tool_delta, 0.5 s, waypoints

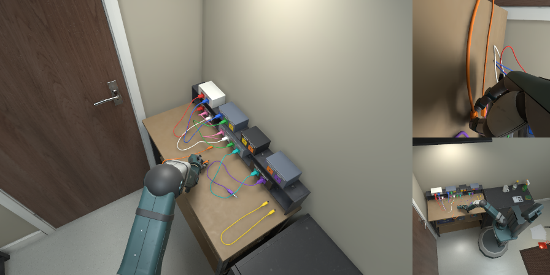R 18 960 651, 65 64 42, -53 -1 85, 0, tips 13 36 123, 21 56 126, 7 43 67. Base. Camera 977, 2 76 65, 100 -3 0

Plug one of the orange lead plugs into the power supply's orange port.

R450474467500502499501t506505499i496493497m500501496 B500500500
